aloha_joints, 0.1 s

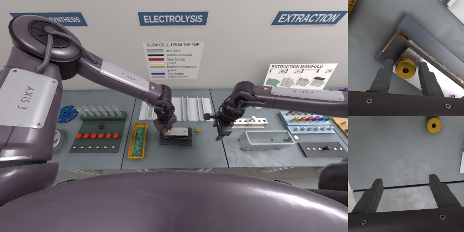R joints 94 55 -115 117 -69 -8 60, 392 -231 970, 0 0 -100, 100 0 0, 70. L joints 106 8 -133 102 -47 7 -147, 418 44 945, 0 0 -100, 53 -85 0, 39. Torso joints 851. Base. Head 0 57. Camera 126 -2 1548, 54 0 -84, 0 -100 0
[1.845, 0.145, -2.327, 1.783, -0.825, 0.125, -2.569, 0.35, 1.649, 0.968, -2.013, 2.046, -1.212, -0.135, 1.042, 0.64, 0.851, 0.000, 0.000, 0.000, 0.001, 0.999]

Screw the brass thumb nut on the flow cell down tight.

[1.831, 0.155, -2.311, 1.778, -0.844, 0.118, -2.489, 0.40, 1.648, 0.967, -2.013, 2.045, -1.212, -0.135, 1.043, 0.64, 0.851, 0.000, 0.000, 0.000, 0.002, 0.997]
